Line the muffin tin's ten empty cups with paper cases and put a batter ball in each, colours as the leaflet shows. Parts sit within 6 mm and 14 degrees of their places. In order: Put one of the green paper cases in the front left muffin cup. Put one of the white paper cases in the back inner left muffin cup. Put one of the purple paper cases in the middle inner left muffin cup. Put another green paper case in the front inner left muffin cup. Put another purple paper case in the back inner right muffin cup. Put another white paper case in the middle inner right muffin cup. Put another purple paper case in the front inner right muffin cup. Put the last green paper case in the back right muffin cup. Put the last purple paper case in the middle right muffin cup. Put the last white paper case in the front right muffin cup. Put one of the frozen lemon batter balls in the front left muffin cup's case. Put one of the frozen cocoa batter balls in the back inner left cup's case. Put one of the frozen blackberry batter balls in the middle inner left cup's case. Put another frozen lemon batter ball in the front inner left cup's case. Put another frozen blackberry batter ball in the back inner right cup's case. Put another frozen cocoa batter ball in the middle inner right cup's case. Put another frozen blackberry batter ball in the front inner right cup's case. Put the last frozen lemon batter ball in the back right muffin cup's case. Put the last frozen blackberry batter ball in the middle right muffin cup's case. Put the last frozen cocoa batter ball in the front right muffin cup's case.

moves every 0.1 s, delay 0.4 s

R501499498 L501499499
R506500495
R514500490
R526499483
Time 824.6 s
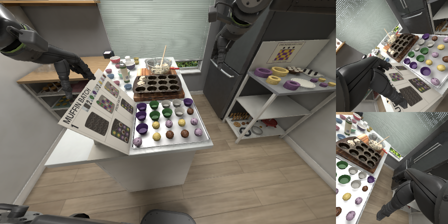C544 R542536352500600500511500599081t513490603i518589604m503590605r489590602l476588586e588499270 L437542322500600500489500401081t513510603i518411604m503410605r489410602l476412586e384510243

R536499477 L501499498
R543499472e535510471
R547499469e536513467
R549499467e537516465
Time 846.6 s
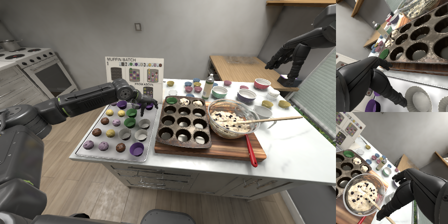C544 R579536328500600500511500599081t513490603i518589604m503590605r489590602l476588586e617514244 L472606360500600502424501435081t513509604i520412605m505412605r492466556l482467549e398560298

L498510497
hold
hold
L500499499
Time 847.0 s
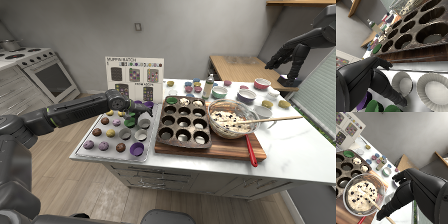C544 R579536328500600500511500599081t513490603i518589604m503590605r489590602l476588586e617514244 L466615353500600501422501437081t513509604i520412605m505412605r492466556l482467549e391563291

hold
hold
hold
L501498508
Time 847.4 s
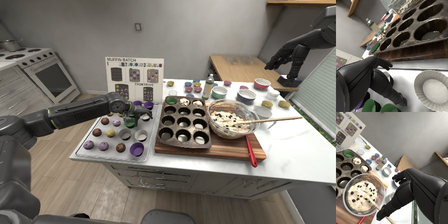C544 R579536328500600500511500599081t513490603i518589604m503590605r489590602l476588586e617514244 L466617353500600501422501437081t513509604i520412605m505412605r492466556l482467549e391563291

L502496518
L504496531
L505498538
L506500537500500501500
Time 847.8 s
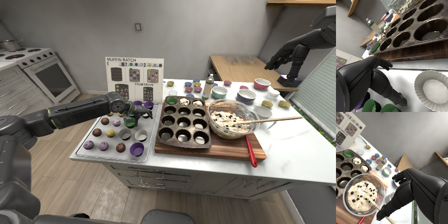C544 R579536328500600500511500599081t513490603i518589604m503590605r489590602l476588586e617514244 L466617353500600500422501437081t513509604i520412605m505412605r492466556l482467549e391563291

L505501530
L503501520
L501501511
L500501504
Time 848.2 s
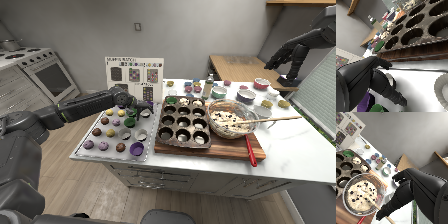C544 R579536328500600500511500599081t513490603i518589604m503590605r489590602l476588586e617514244 L467616364500600500422500438081t513509604i520412605m505412605r492466556l482467549e396564296

hold
hold
hold
L496498502500502500500
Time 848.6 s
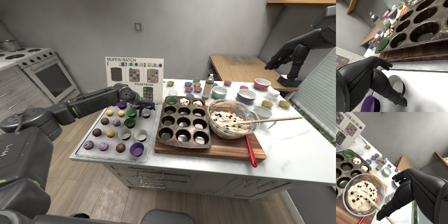C544 R579536328500600500511500599081t513490603i518589604m503590605r489590602l476588586e617514243 L468617371499600500422499438081t513509604i520412605m505412605r492466556l482467549e402565300

L493496506500505499500
L490496509500509499500
L490498510500511499500
L492501508
L495503504
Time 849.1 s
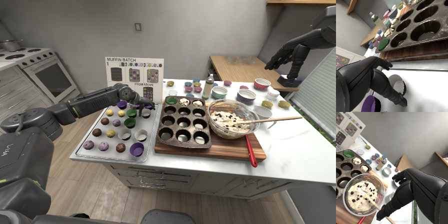C544 R579536328500600500511500599081t513490603i518589604m503590605r489590602l476588586e617514243 L467617372499600500421499438081t513509604i520412605m505412605r492466556l482467549e402565301

L497502501
hold
hold
hold
